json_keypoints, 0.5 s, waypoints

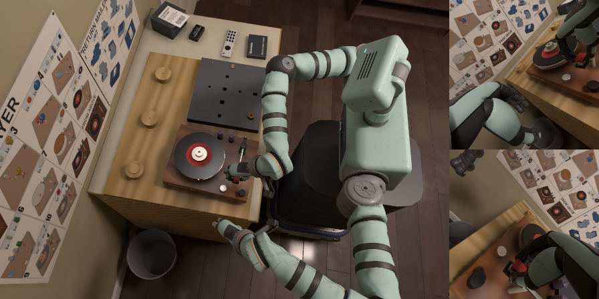R 455 190 130, 0 -2 -100, 100 -7 0, 18, tips 12 23 105, 20 53 105, 5 53 106. L 457 359 164, -4 -13 -99, -94 33 0, 38, tips 12 -14 104, 18 -64 105, 3 -65 105. Base. Camera 488 503 1095, 2 -39 -92, -99 -15 4
{"right": {"points": [455.2, 192.3, 250.3, 436.6, 190.9, 130.3, 474.1, 188.4, 130.4], "thumb": [12.3, 22.7, 105.1], "index": [20.5, 53.1, 105.4], "middle": [5.5, 52.6, 105.7]}, "left": {"points": [462.4, 374.6, 282.8, 430.0, 368.5, 163.9, 484.4, 349.3, 164.1], "thumb": [12.2, -14.2, 104.4], "index": [17.5, -64.4, 105.3], "middle": [3.1, -64.7, 105.4]}, "base": [0.0, 0.0, 0.000]}

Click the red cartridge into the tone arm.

{"right": {"points": [455.6, 192.3, 251.3, 431.3, 191.3, 131.2, 480.1, 188.1, 131.4], "thumb": [12.3, 17.7, 104.6], "index": [20.5, 59.4, 105.3], "middle": [5.5, 60.1, 105.7]}, "left": {"points": [462.0, 374.3, 282.6, 429.8, 367.9, 163.5, 484.8, 349.0, 163.9], "thumb": [12.4, -14.2, 104.5], "middle": [3.1, -64.8, 105.4]}, "base": [0.0, 0.1, 0.000]}
